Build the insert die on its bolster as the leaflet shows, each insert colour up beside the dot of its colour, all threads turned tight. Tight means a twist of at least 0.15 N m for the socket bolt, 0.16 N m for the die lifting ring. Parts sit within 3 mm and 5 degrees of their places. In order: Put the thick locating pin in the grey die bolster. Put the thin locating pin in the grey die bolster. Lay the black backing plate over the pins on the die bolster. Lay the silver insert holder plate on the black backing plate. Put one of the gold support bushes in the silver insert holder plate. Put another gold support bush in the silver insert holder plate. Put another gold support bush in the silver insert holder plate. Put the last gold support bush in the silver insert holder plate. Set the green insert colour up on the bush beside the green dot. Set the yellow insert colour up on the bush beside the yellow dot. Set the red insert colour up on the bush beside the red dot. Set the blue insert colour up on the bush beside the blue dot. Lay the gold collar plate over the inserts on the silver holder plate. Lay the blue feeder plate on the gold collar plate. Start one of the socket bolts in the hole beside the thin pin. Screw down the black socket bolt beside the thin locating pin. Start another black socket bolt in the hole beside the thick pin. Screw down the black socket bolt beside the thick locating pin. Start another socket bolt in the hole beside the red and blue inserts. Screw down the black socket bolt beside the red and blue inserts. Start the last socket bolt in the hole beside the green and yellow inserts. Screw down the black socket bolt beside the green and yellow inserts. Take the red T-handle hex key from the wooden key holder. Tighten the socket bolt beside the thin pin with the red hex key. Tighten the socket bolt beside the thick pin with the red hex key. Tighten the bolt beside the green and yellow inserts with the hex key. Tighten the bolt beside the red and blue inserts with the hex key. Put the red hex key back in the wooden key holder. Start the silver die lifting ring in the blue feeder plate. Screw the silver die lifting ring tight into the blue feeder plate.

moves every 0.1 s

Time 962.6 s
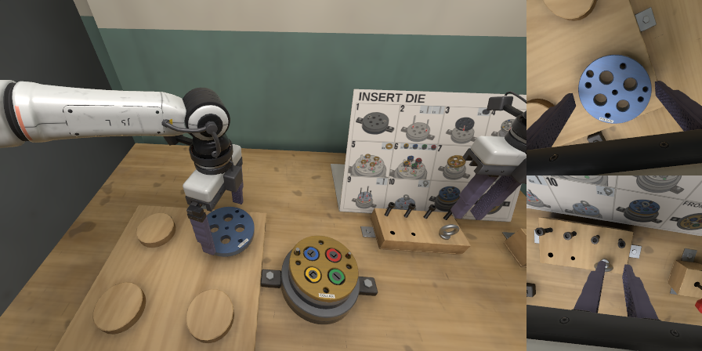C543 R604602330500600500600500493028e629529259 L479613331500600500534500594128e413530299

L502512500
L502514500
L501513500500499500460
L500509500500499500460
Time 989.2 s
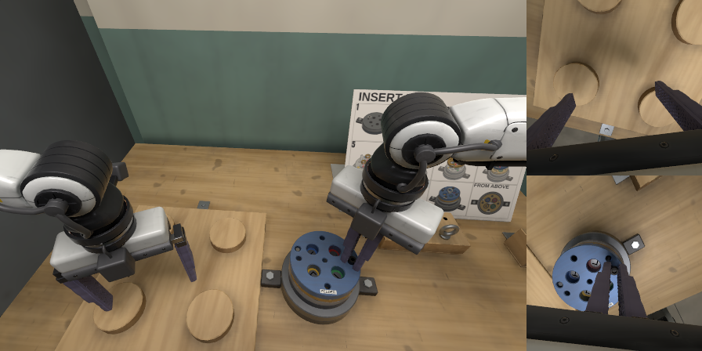C543 R539602304500600500575500433012e609522281 L452611295500600500593500536128e380531275

R500500500500559500500
R500500500500559500500e500495499
R500500500500559500500
R500500500500559500500e499494499
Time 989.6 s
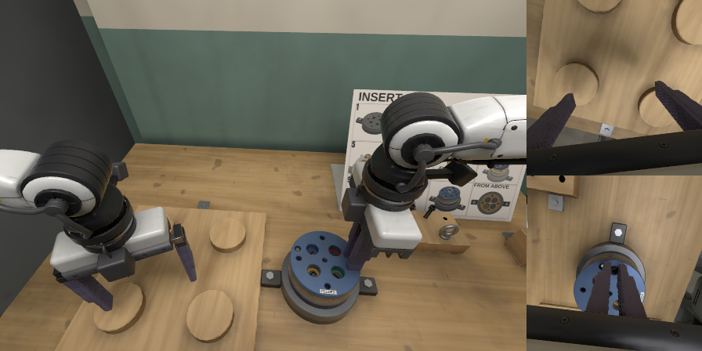C543 R539602304500600500484500401012e609520281 L452611295500600500593500536128e380531275

R500500500500559500500
R500500500500559500500
R500500500500559500500e499494499
R500500500500559500500
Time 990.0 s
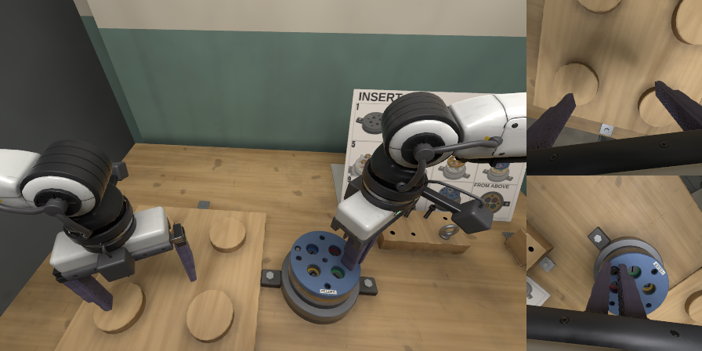C543 R539602304500600500413500451012e608517281 L452611295500600500593500536128e380531275

R500500500500560500500
R500500500500560500500e498493499
R500500500500559500500
R500500500500559500500
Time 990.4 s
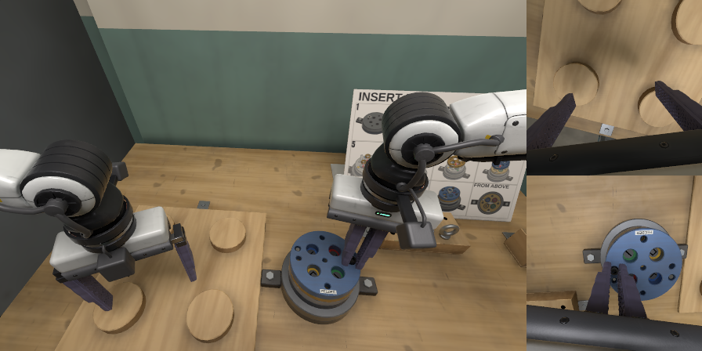C543 R539602304500600500407500537012e608515280 L452611295500600500593500536128e380531275

R500500500500559500500
R500500500500559500500e497491499
R500500500500559500500
R500500500500555500510
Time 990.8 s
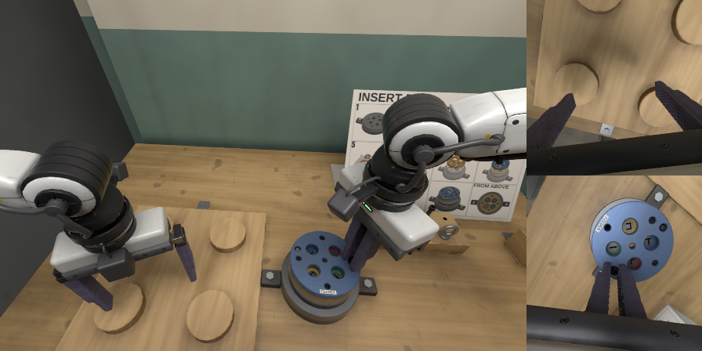C543 R539603304500600500471500596012e607512280 L452611295500600500593500536128e380531275

R500500500500534500508
R500500500500512500500
hold
hold
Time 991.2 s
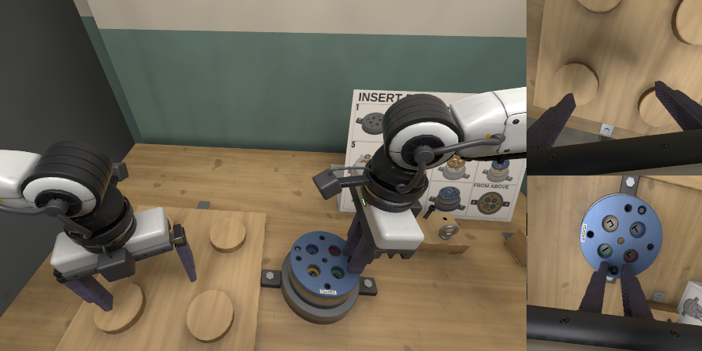C543 R539603304500600500501500600022e606511280 L452611295500600500593500536128e380531275

hold
hold
hold
R500500500500476500500
R500500500500451500500e500504501
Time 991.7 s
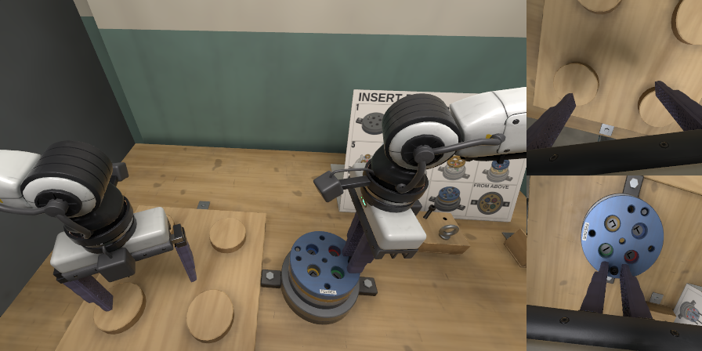C543 R539603304500600500487500599020e607512280 L452611295500600500593500536128e380531275

R500500500500441500500
R500500500500441500500
R501500500500441500500
R501500500500441500500e502505500
